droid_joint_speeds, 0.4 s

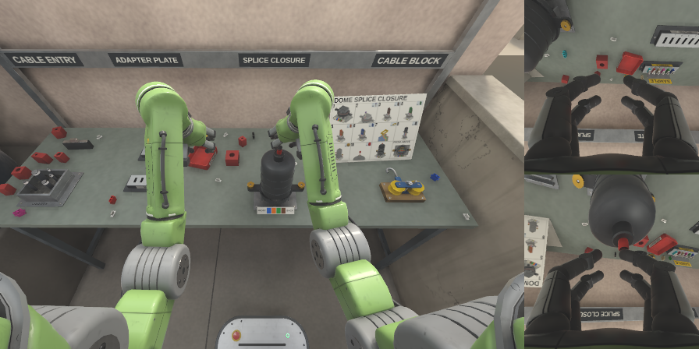R joints -12 6 60 67 49 -131 -44, 623 -70 1113, 48 13 -87, -25 97 1, 23, tips 18 -20 146, 18 18 144, -18 20 146, -18 -21 146. L joints -1 -11 83 64 48 -132 -40, 586 191 1132, 50 0 -87, 0 100 0, 32, tips 18 24 147, 18 -24 147, -18 -24 147, -18 24 147. Torso joints 760. Base. Head 0 52. Camera 106 2 1600, 61 0 -79, 0 -100 0

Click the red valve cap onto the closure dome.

[0.00, -0.01, -0.08, 0.02, -0.06, 0.10, -0.07, 0.78, 0.000, 0.000, 0.000, 0.000, 0.004, 0.002, 0.000, 0.000, 0.000, 0.000, 0.000, 0.000, 0.00, 0.02, -0.01, -0.02, -0.01, 0.01, 0.00, 0.75, 0.000, 0.000, 0.000, 0.000, 0.000, 0.000, 0.000, 0.000, 0.000, 0.000, 0.000, 0.000, -0.001, 0.000, 0.000, 0.000, 0.00, 0.00]
